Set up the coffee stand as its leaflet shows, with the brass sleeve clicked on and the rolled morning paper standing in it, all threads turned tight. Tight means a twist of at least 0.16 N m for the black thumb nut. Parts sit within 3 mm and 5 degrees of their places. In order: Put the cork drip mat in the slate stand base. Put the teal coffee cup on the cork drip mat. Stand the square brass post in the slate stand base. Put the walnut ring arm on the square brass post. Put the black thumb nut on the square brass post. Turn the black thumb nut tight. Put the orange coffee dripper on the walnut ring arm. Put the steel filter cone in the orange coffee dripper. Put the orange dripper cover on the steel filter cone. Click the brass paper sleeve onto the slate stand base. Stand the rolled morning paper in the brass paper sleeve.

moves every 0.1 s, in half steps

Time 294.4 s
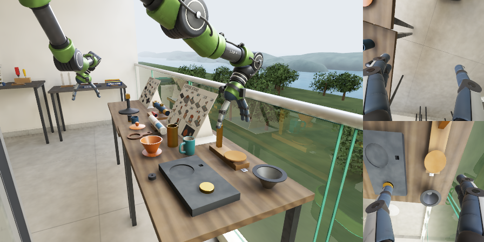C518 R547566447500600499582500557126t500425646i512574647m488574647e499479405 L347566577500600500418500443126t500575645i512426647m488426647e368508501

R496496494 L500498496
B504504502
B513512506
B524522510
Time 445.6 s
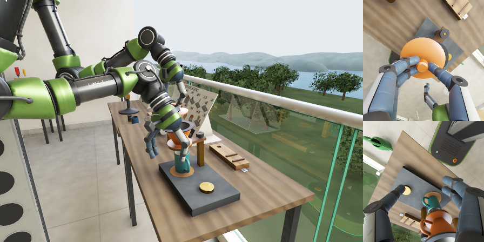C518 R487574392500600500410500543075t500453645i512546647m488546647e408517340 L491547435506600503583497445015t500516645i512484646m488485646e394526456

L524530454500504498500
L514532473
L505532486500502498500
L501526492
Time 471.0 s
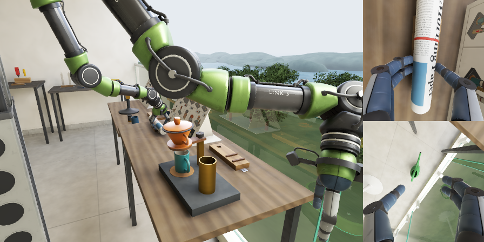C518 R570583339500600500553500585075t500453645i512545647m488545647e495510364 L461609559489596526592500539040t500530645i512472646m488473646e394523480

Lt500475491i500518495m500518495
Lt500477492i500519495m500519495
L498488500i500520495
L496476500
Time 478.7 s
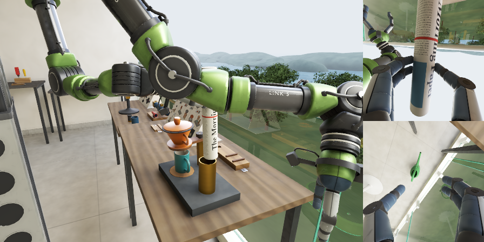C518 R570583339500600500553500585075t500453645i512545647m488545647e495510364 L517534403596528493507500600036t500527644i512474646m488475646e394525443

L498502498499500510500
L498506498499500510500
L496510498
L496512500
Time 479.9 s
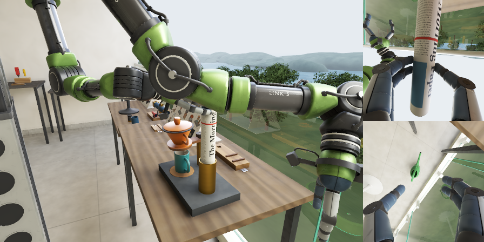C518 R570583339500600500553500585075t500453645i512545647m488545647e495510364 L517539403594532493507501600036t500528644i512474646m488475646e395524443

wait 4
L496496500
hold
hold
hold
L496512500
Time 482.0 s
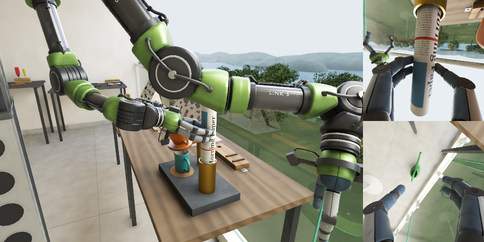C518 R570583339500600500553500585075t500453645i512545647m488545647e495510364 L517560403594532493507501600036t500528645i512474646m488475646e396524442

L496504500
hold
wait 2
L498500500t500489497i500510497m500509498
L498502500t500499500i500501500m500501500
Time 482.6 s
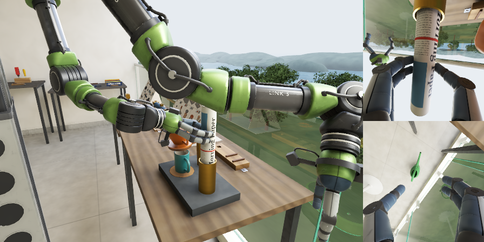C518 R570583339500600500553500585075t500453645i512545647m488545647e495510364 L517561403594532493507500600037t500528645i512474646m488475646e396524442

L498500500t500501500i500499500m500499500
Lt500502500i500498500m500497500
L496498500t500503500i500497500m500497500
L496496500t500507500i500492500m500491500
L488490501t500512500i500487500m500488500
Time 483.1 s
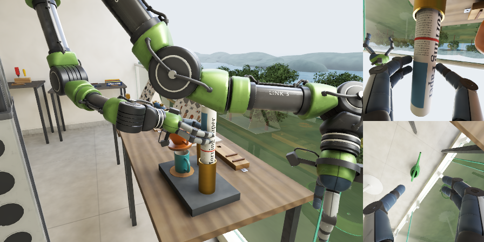C518 R570583339500600500553500585075t500453645i512545647m488545647e495510364 L517561403594532493507500600051t500535645i512468646m488468646e396524442

L478486504t500508500i500490500
L464480505
L452476506
L436466505
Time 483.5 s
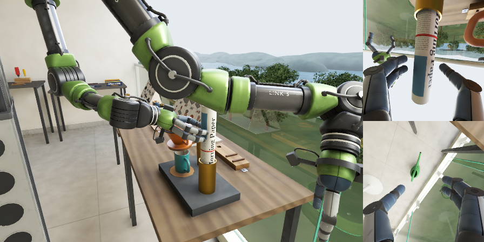C518 R570583339500600500553500585075t500453645i512545647m488545647e495510364 L511558403594532493507500600064t500541645i512460646m488460646e393525444

L424460506
L416458507
L416458507
L426462506
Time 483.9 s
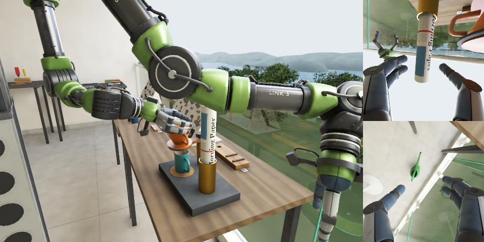C518 R570583339500600500553500585075t500453645i512545647m488545647e495510364 L499552404594533493507500600064t500541645i512460646m488460646e384527450

L438468505
L458478503
hold
L490494501
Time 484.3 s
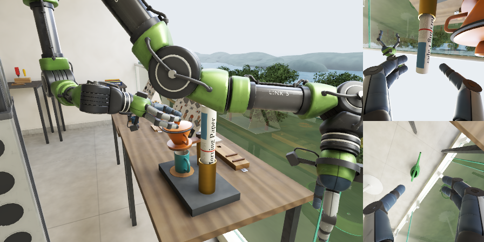C518 R570583339500600500553500585075t500453645i512545647m488545647e495510364 L493549405594533493507500600064t500541645i512460646m488460646e379528454

hold
hold
hold
hold
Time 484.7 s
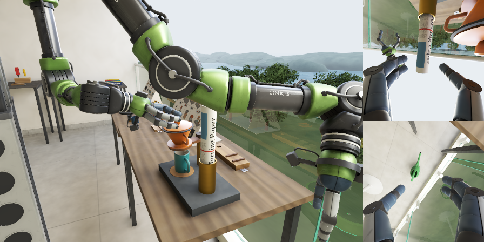C518 R570583339500600500553500585075t500453645i512545647m488545647e495510364 L493549405594532493507500600064t500541645i512460646m488460646e379528454

hold
hold
hold
hold
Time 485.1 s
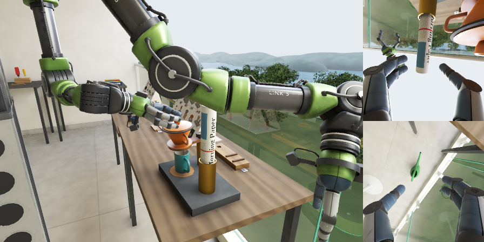C518 R570583339500600500553500585075t500453645i512545647m488545647e495510364 L493549405594532493507500600064t500541645i512460646m488460646e379528454

done
